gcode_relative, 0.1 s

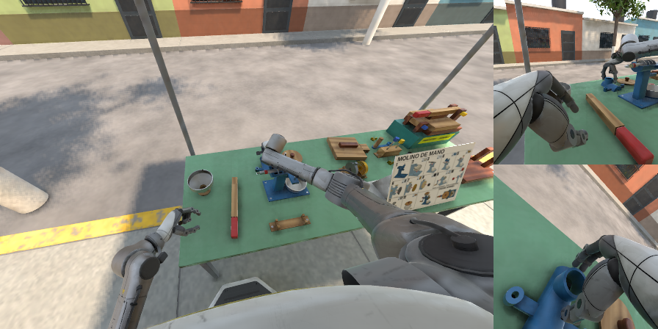R 767 -265 49, 1 -9 -100, 100 -1 1, 71, tips 11 7 134, 25 95 135, 7 95 135, -11 43 72. L 425 124 122, 17 -67 -72, -93 12 -34, 20, tips 14 -25 134, 17 -76 135, 7 -47 80, -10 -43 71. Base. Head -12 49. Camera 131 -16 757, 64 -13 -75, -20 -98 0

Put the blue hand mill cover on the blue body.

T1 G91 G1 X0.4 Y-0.3 Z-0.3
T2 G91 G1 X0.0 Y0.0 Z0.0 A0.0 B0.0 C0.0 S19.9
